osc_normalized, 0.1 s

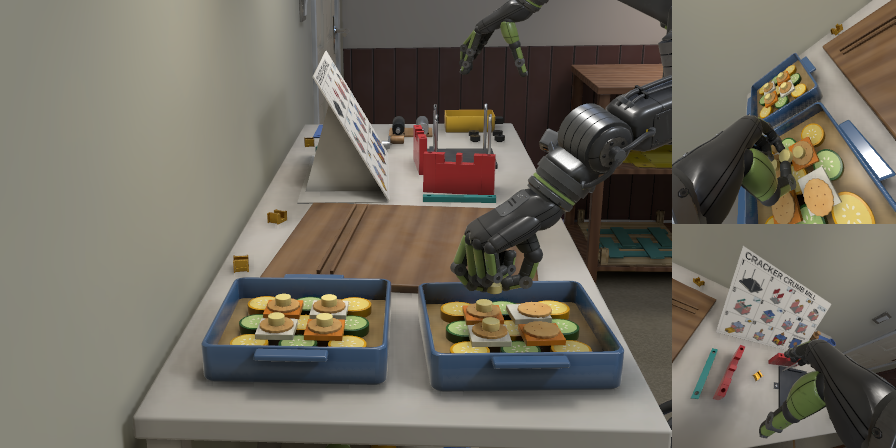R 420 71 1117, 0 0 -100, 100 0 0, 96, tips 15 -12 123, 21 106 124, 4 106 125, -13 107 122, -28 104 102. L 186 771 949, 1 0 -100, -85 -52 -1, 6, tips 18 -32 106, 18 -61 108, 7 -44 66, -10 -41 59, -21 -40 54. Base. Camera -110 1729 1367, 45 -84 -31, -88 -47 -2

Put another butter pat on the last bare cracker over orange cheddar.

[0.000, 0.000, 0.000, 0.000, 0.000, 0.000, -1.00, 0.000, 0.000, 0.000, 0.000, 0.000, 0.000, 0.000, 0.000, 0.000, 0.000, 0.000, 0.000, 0.000, 0.000, 0.000, -0.109, 0.025, -0.015, 0.000, 0.004, -0.029, 0.93, 0.000, 0.000, 0.000, 0.000, 0.000, 0.000, 0.000, 0.000, 0.000, 0.000, 0.000, 0.000, 0.000, 0.000, 0.000, 0.000, 0.000, 0.000]
